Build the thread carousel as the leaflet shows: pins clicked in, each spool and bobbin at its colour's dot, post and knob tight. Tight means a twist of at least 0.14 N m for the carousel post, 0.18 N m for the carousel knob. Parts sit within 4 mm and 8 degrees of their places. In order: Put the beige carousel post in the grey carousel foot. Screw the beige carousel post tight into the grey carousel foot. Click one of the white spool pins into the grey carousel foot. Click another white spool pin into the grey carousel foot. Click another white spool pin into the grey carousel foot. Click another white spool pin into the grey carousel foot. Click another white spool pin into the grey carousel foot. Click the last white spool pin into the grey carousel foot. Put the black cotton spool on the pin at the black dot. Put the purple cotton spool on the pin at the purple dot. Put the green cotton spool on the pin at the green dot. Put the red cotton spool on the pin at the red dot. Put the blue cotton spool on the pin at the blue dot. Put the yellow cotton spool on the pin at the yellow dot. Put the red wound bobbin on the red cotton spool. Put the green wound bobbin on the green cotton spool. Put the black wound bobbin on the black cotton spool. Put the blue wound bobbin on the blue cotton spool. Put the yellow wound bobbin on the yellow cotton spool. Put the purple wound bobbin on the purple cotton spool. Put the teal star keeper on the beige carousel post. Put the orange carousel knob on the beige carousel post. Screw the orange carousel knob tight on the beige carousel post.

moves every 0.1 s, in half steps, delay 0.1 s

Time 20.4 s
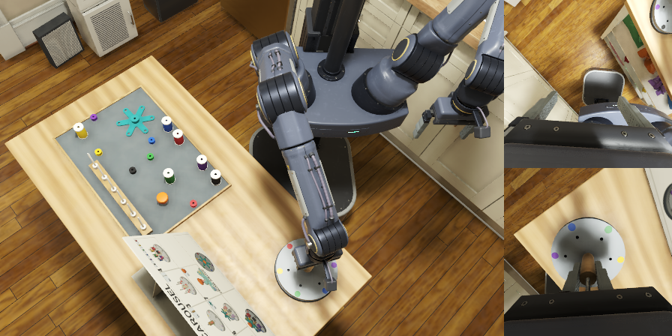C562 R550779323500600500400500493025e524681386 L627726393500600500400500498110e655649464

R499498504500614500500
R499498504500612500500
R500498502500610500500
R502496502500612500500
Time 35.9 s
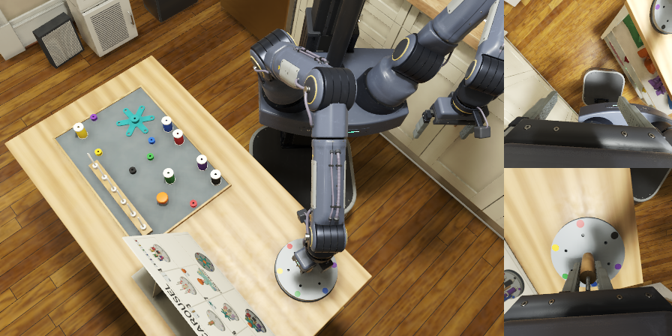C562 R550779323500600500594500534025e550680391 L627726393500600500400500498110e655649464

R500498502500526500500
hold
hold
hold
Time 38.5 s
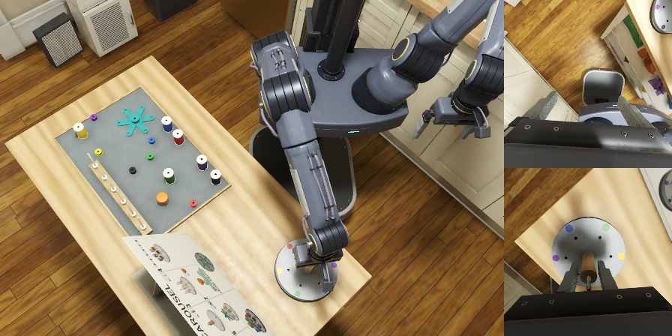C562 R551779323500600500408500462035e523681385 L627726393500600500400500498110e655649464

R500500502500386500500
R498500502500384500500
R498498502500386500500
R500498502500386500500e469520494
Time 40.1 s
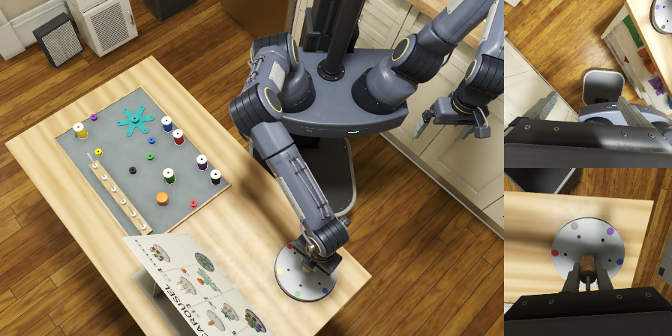C562 R551779323500600500577500437025e510689383 L627726393500600500400500498110e655649464

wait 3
R500502502
R500506502500508500500
R500506502500546500500
R500506502500588500500
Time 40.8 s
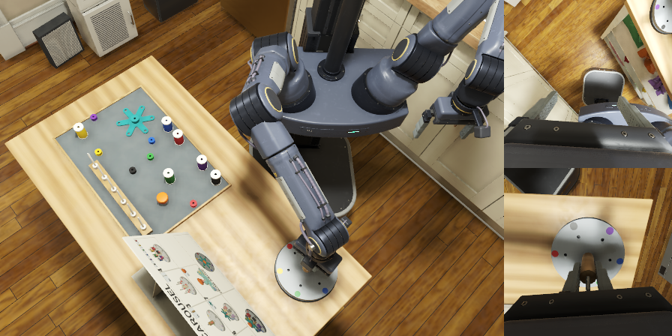C562 R551779323500600500569500428025e510688383 L627726393500600500400500498110e655649464

R500506502500612500500
R500506502500614500500
R500506502500616500500
R500506502500616500500
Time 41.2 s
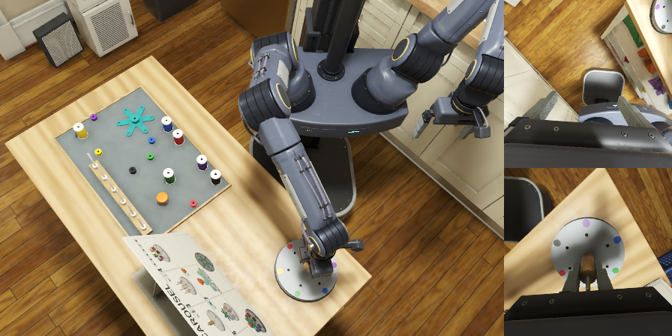C562 R551779323500600500495500400025e515685384 L627726393500600500400500498110e655649464

R500506502500614500500
R500506502500616500500
R500506502500616500500
R499506504500614500500
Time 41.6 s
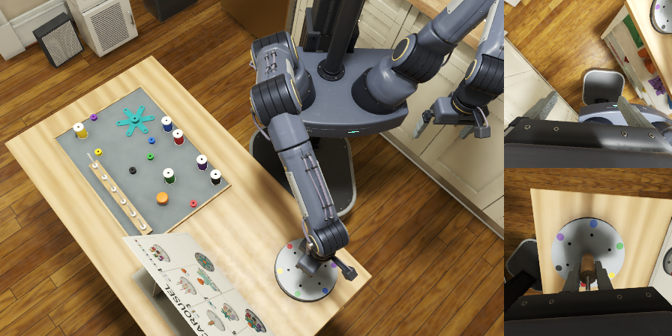C562 R551779323500600500423500436025e521682385 L627726393500600500400500498110e655649464

R499506504500614500500
R499506504500614500500
R499506504500618500500e526496501
R499506504500616500500
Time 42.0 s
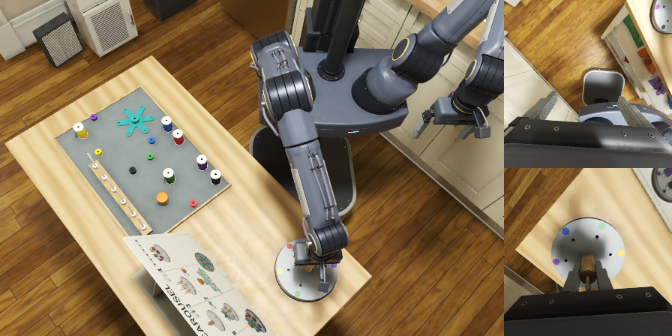C562 R550779323500600500403500523025e527680386 L627726393500600500400500498110e655649464

R499506504500616500500
R501506504500612500500
R502506502500614500500
R502506502500616500500
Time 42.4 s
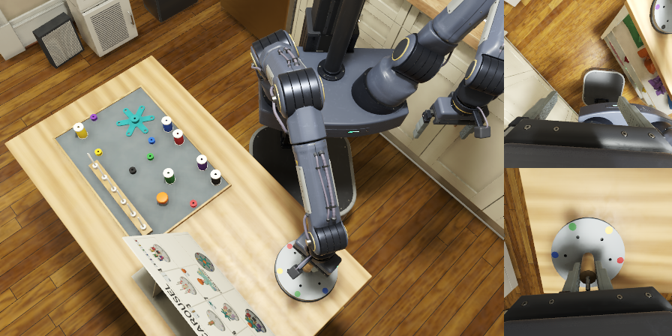C562 R550779323500600500442500582025e533679388 L627726393500600500400500498110e655649464

R502506502500614500500
R502506502500614500500
R502506502500616500500
R502506502500614500500
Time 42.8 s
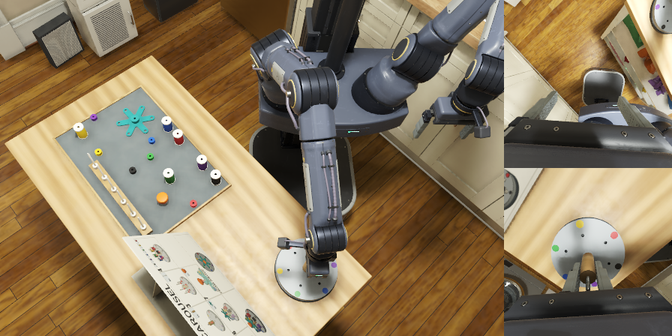C562 R550779323500600500519500598025e540679389 L627726393500600500400500498110e655649464

R502506502500618500500
R500504502500618500500
R499504504500616500500
R499502504500608500500
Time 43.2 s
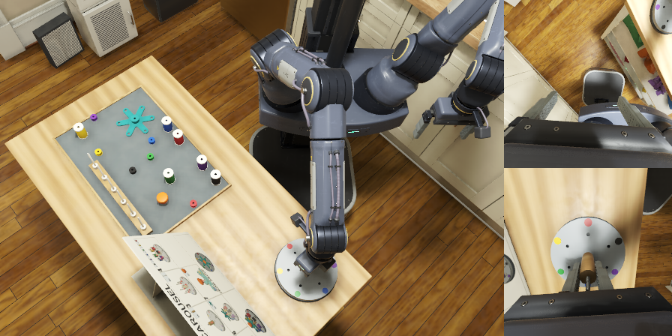C562 R551780323500600500585500553025e548680390 L627726393500600500400500498110e655649464

R500502502500572500500
R500502502500530500500
R500500502
hold
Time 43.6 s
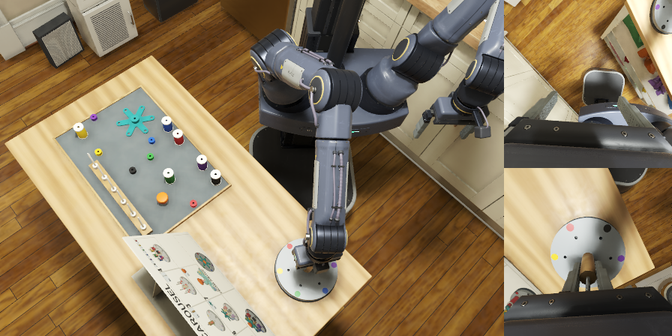C562 R550780323500600500597500523025e551681391 L627726393500600500400500498110e655649464

hold
hold
R500498502500502500514
R500498502500502500510
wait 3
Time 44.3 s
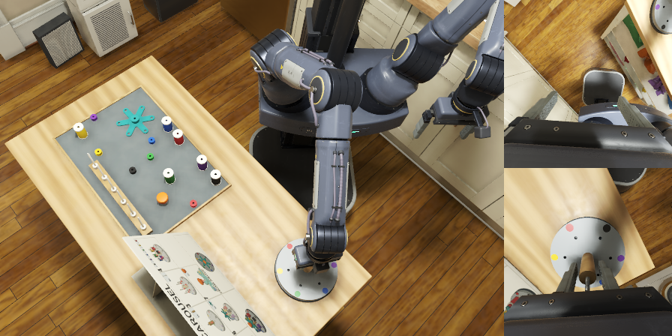C562 R551780323500600500597500523038e551681391 L627726393500600500400500498110e655649464

hold
hold
hold
R500498502500474500500
R500498502500448500500
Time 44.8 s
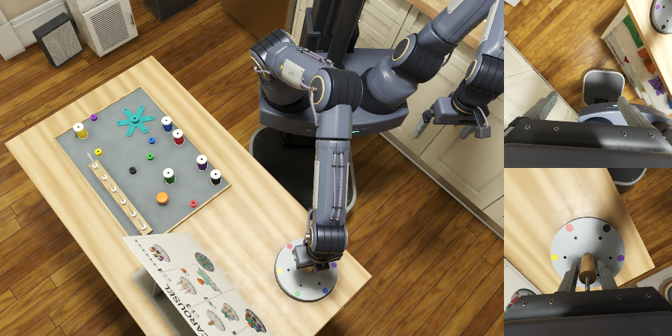C562 R551780323500600500596500529035e550681391 L627726393500600500400500498110e655649464

R498498502500436500500
R498494502500438500500
R500466502500460500500
R500436502
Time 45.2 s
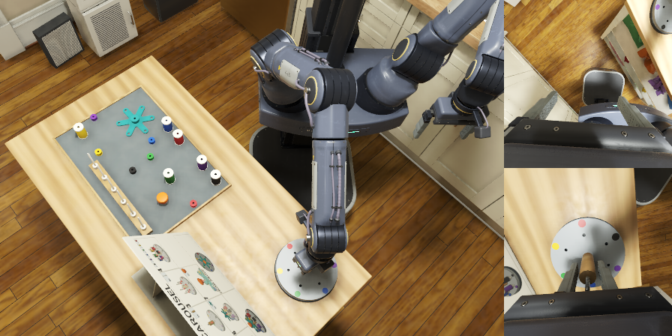C562 R551779323500600500578500563035e547679391 L627726393500600500400500498110e655649464

R500412502
R495410505500498500500
R481428522500490498500
R460454539500480500500
